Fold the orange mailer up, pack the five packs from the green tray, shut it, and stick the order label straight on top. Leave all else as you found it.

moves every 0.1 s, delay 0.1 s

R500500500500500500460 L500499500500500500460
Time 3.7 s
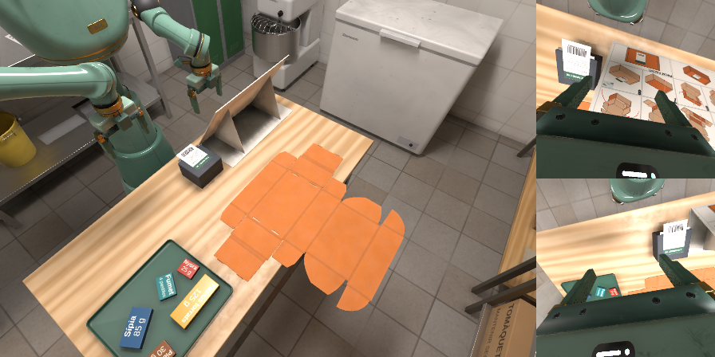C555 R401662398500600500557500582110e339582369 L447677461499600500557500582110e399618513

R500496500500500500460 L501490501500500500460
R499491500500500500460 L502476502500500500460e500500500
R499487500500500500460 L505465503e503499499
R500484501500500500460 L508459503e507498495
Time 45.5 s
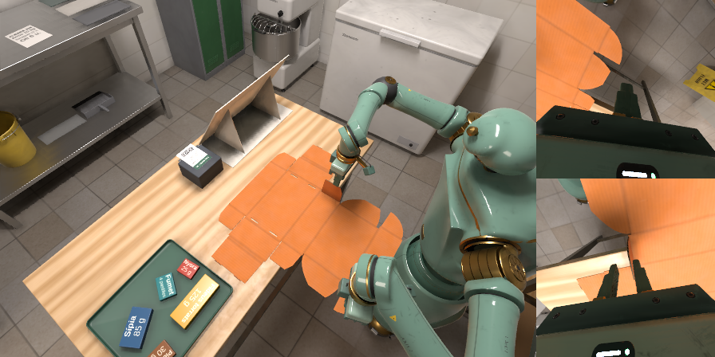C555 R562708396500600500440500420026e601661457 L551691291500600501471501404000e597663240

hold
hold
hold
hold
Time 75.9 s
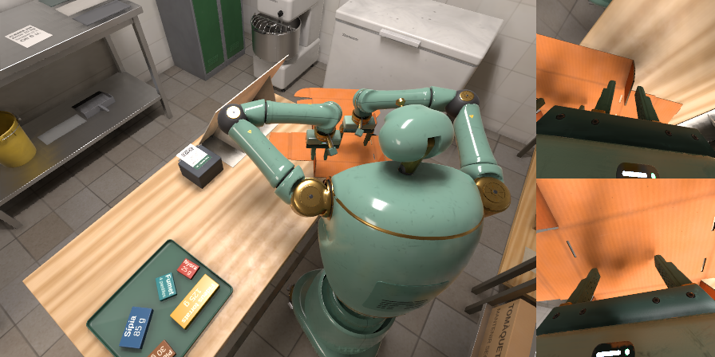C555 R587723454500600500400500502096e656656435 L547711424501600504400501505035e475651409

L494500500
hold
hold
hold
hold
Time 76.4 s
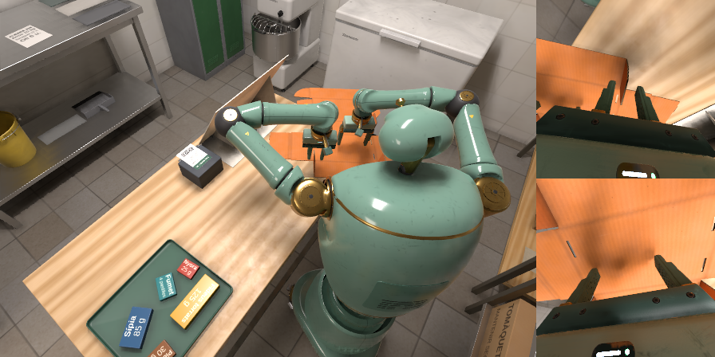C555 R587723454500600500400500502096e656656435 L546712424500600503400500507035e474651409

R500510494500503500500 L501508498501500500497
R499520490500505499500 L501516497
R499518493500504499500 L501519498
R500510497 L501518499
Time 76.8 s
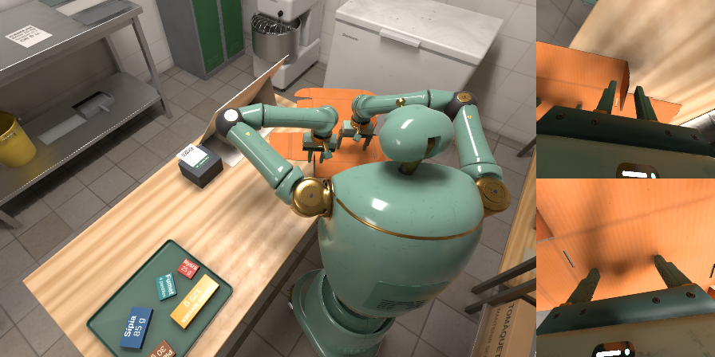C555 R586730452501600500400501507096e655659435 L546717423500600504400500507032e475654410

R500507499 L502516499
R501509499 L501512499
L500507500
hold
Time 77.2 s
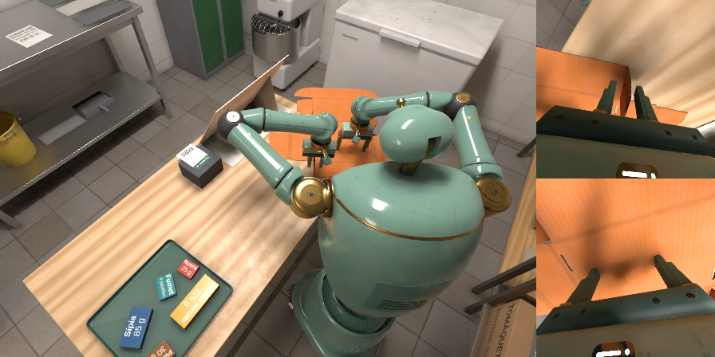C555 R586730452500600501400500507096e656659435 L546723423500600504400500507032e475657412

hold
L501499500500500500493
hold
hold
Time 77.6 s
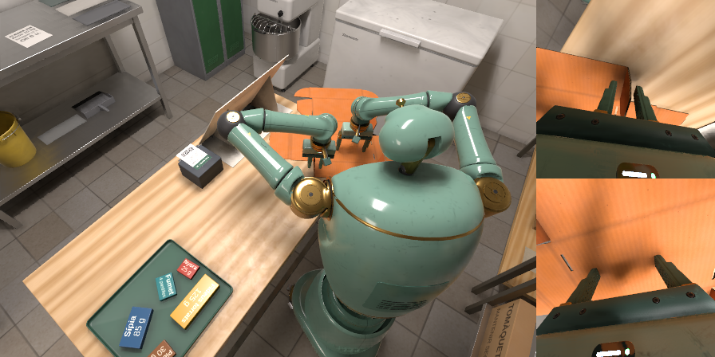C555 R586730452500600501400500507096e656659435 L547723423500600504400500507025e475657412

L500500501500500500493
hold
L500500501500500500493
hold
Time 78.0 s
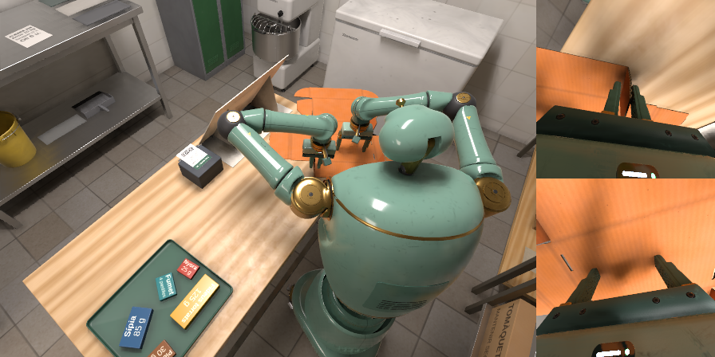C555 R586730452500600501400500507096e656659435 L547723423500600504400500507011e475657412

L500499500499500500496
hold
L500500500500500500497
hold
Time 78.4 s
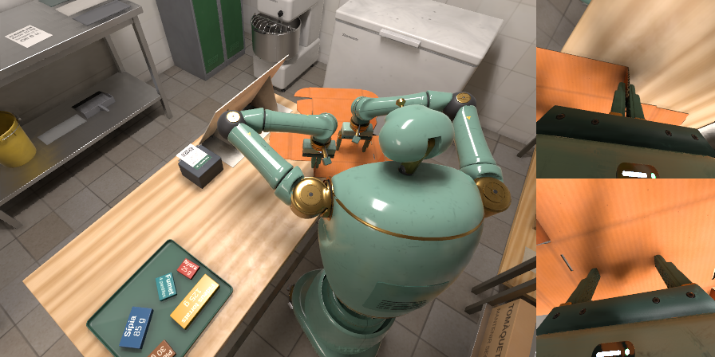C555 R586730452500600501400500508096e655659435 L547723423500600504400500507003e475657412

hold
hold
hold
R500508500 L501495506498500501504
R500507500 L502491512496500501500
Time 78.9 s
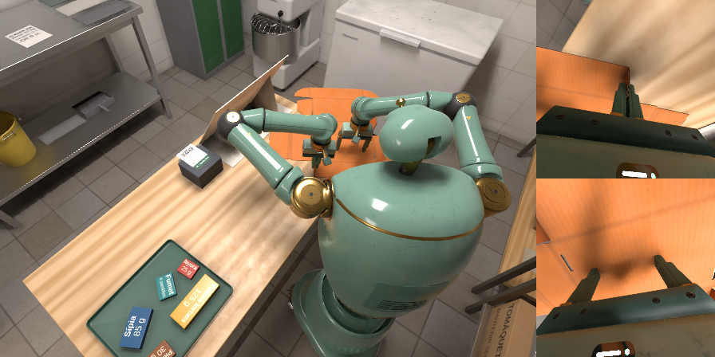C555 R586730452500600501400500508096e655659435 L547722423500600502400500507003e476657412

L503488519495500500500
R500507499499499500500 L503487524495500499500
L504488529495500499500
L505491533495499499504
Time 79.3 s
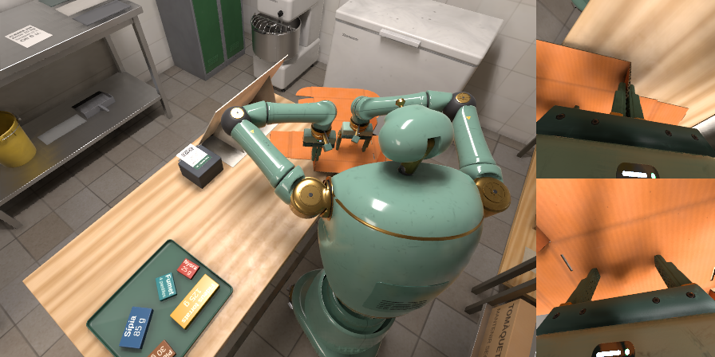C555 R586730452500600501400500508096e655659435 L547718432498600490400499508002e479655415

L504496535494499499504
L504501534493499500504
L504508531493499500500
L503513528494498500500
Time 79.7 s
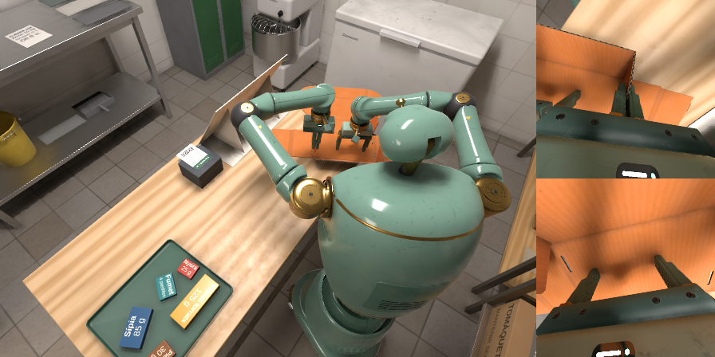C555 R586730452500600501400500508096e655659435 L548718444498597477400500509003e487656421

L502515520495498500500
L502516513496499500500
L501512506498499500504
L501508501
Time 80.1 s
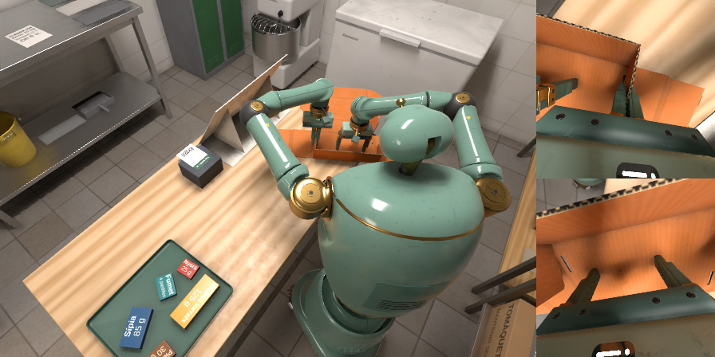C555 R586730452500600501400500508096e655659435 L549722450498595470400500508003e492659425

hold
hold
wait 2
L501506503
L501508507
